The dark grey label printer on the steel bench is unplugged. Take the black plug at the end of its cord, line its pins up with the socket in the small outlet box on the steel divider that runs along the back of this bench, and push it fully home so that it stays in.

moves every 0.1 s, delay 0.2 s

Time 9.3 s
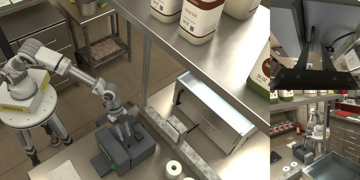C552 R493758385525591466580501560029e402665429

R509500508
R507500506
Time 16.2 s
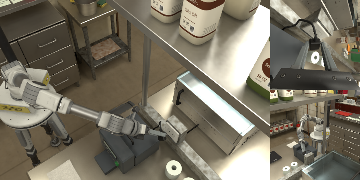C552 R534752385578561514560433455037e404694400

R504502500520505500500
R503503500520505501500
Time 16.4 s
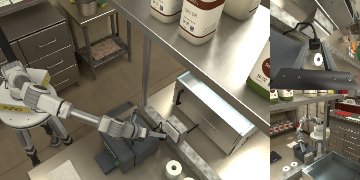C552 R535753385579558520558440445037e404698398

R503502501520506501500
R503502501520506501500
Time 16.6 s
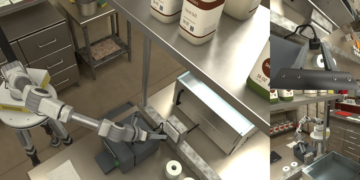C552 R535754385579556525557449435037e405701397

R503502500520506501500
R503503500520506501500
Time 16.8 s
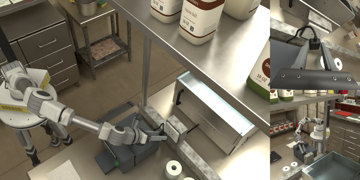C552 R536754385580553529554459427037e406705396

R503503500520506502500
R503502500519506502500
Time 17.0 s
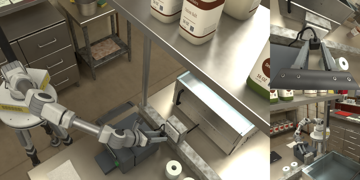C552 R536755385580550533552470420037e407708396

R503502500518506502500
R502502500515505501500
